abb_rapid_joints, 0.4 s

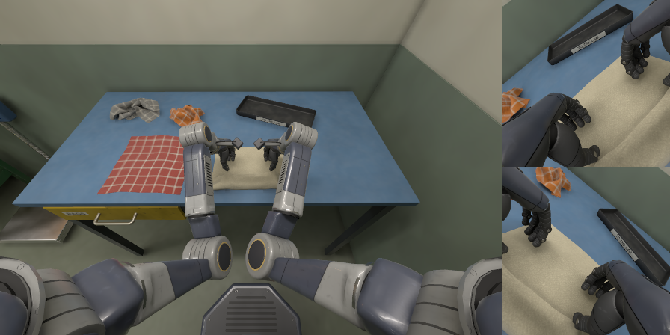R joints -48 46 58 84 -20 -81 -22, 564 -69 906, -10 11 -99, 98 20 -8, 38, tips 15 21 124, 21 73 126, 4 74 125, -13 74 122, -28 76 109. L joints -35 38 39 84 -9 -85 -15, 564 84 906, -11 -11 -99, -97 22 9, 39, tips 15 -20 124, 21 -74 125, 4 -74 125, -12 -74 121, -28 -76 110. Torso joints 610. Base. Head 0 52. Camera 109 0 1464, 61 0 -79, 0 -100 0
T_ROB_R: MoveAbsJ [-47.8,45.6,58.1,84.4,-20.0,-80.9,-22.3], vmax, fine, tool0;
T_ROB_R: g_MoveTo 38.0;
T_ROB_R: Set_thumb [14.8,20.6,124.1];
T_ROB_R: Set_index [20.9,73.5,125.5];
T_ROB_R: Set_middle [4.1,73.6,125.2];
T_ROB_R: Set_ring [-12.8,74.1,121.6];
T_ROB_R: Set_little [-27.6,76.3,109.3];
T_ROB_L: MoveAbsJ [-35.3,37.8,39.1,84.5,-8.5,-84.8,-14.8], vmax, fine, tool0;
T_ROB_L: g_MoveTo 38.6;
T_ROB_L: Set_thumb [14.5,-20.0,124.1];
T_ROB_L: Set_index [21.2,-73.6,125.4];
T_ROB_L: Set_middle [4.0,-73.5,125.3];
T_ROB_L: Set_ring [-12.5,-74.2,121.4];
T_ROB_L: Set_little [-27.8,-76.0,109.6];
Set_torso [609.8];
Set_base [0.0,0.0,0.0];
Set_head [0.0,52.0];

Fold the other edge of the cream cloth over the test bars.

T_ROB_R: MoveAbsJ [-45.7,48.7,54.8,83.6,-23.9,-78.7,-20.5], vmax, fine, tool0;
T_ROB_R: g_MoveTo 45.3;
T_ROB_R: Set_thumb [14.7,16.1,124.1];
T_ROB_R: Set_index [20.9,76.5,125.5];
T_ROB_R: Set_middle [4.1,77.6,125.2];
T_ROB_R: Set_ring [-12.8,77.1,121.7];
T_ROB_R: Set_little [-27.7,79.6,109.3];
T_ROB_L: MoveAbsJ [-33.8,41.6,36.7,83.7,-12.8,-83.2,-13.3], vmax, fine, tool0;
T_ROB_L: g_MoveTo 44.8;
T_ROB_L: Set_thumb [15.5,-16.2,124.1];
T_ROB_L: Set_index [21.2,-76.9,125.4];
T_ROB_L: Set_middle [4.0,-76.5,125.3];
T_ROB_L: Set_ring [-12.5,-78.2,121.4];
T_ROB_L: Set_little [-27.8,-79.0,109.6];
Set_base [0.0,0.1,0.0];
